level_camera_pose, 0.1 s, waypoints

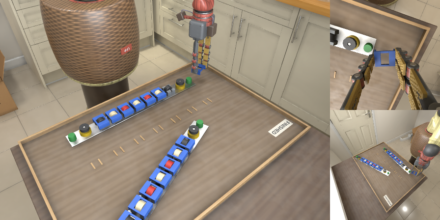R 113 525 821, 0 100 0, 54 0 84, 44. Base. Camera 599, -1 67 74, 100 2 0
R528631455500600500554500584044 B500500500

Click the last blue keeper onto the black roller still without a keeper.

R514630445499600500498500600035 B501500500
